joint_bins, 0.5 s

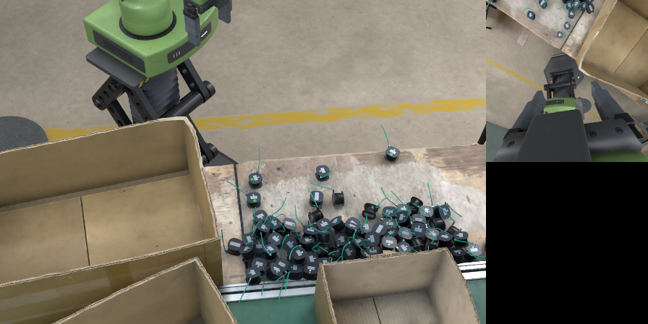R joints 17 7 -1 100 0 73 -17, 335 -100 1228, 0 0 -100, -1 -100 0, 86. Torso joints 303. Camera 1098 -913 2148, -40 48 -78, 77 63 0

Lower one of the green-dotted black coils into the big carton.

125 168 136 157 131 55 176 163 128
